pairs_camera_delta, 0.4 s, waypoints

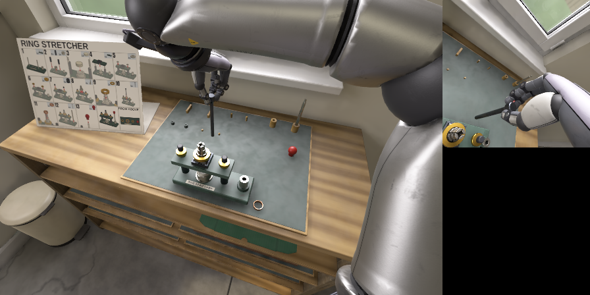R -21 -105 428, 0 66 75, 65 -57 50, 8, tips 13 28 104, 20 48 105, 6 49 105, -9 36 47. Base. Head -12 49. Camera 1338, 0 -66 -75

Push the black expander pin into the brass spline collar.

position x=-28 y=+13 z=-26 rotation rx=+0.0 ry=-1.7 rz=-1.9 grip=-8 thumb thumb_x=+1 thumb_y=+9 thumb_z=-3 index index_x=-1 index_y=-5 index_z=-2 middle middle_x=+0 middle_y=-4 middle_z=-2 ring ring_x=+0 ring_y=-1 ring_z=+1 | base forward=+0 left=-1 turn_left=+0.0
